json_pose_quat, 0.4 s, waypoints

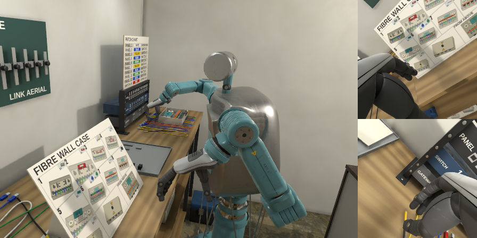R 463 -355 100, 0 -3 -100, 99 -16 1, 21, tips 16 29 124, 22 64 126, 4 65 126. L 272 541 199, 0 0 -100, -100 0 0, 96, tips 15 12 123, 21 -106 124, 4 -106 125. Base. Camera 305 1091 574, 0 -95 -30, -100 -3 8
{"right": {"position": [0.463, -0.355, 0.100], "rotation": [0.012, 0.761, 0.649, -0.010], "gripper": 0.021, "thumb": [0.016, 0.029, 0.124], "index": [0.022, 0.064, 0.126], "middle": [0.004, 0.065, 0.126]}, "left": {"position": [0.272, 0.541, 0.199], "rotation": [0.000, -0.707, 0.707, 0.000], "gripper": 0.096, "thumb": [0.015, 0.012, 0.123], "index": [0.021, -0.106, 0.124], "middle": [0.004, -0.106, 0.125]}, "base": [0.000, 0.000, 0.000]}

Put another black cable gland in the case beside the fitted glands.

{"right": {"position": [0.488, -0.209, 0.100], "rotation": [0.011, 0.761, 0.649, -0.005], "index": [0.022, 0.065, 0.126]}, "left": {"position": [0.271, 0.541, 0.199]}}
